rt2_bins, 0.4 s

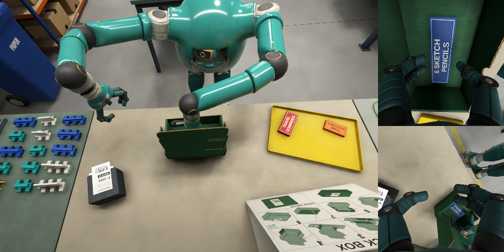R 499 -359 206, -15 10 -98, -83 52 18, 44, tips 0 -31 130, 12 30 131, -12 30 131. L 534 -68 60, 0 1 -100, -100 -9 0, 59, tips 0 39 145, 12 -37 147, -12 -38 147. Base. Camera 862 -14 785, -45 -10 -89, -5 100 -9

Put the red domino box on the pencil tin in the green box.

0 128 128 128 128 128 128 166 128 128 128 128 128 128 128 128 128 86 150 169 128 127 128 109 128 130 128 128 126 128 128 126 128 128 128 128
